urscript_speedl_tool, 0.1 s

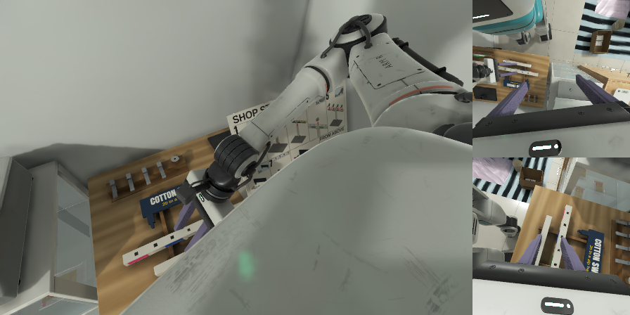R -122 485 163, -47 85 -25, -56 -7 83, 50. L -307 112 -21, 0 100 0, -70 0 -72, 128. Base. Head -46 50. Camera 574, 0 76 65, 100 0 0

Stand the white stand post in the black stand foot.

speedl(in_tool([-0.010, -0.081, 0.022, -0.08, 0.15, 0.47]), a=5) # right
rq_move(156) # right
speedl(in_tool([0.000, 0.000, 0.000, 0.00, 0.00, 0.00]), a=5) # left
rq_move(0) # left
set_base([0.000, 0.000, 0.00])
set_head([0.00, 0.00])
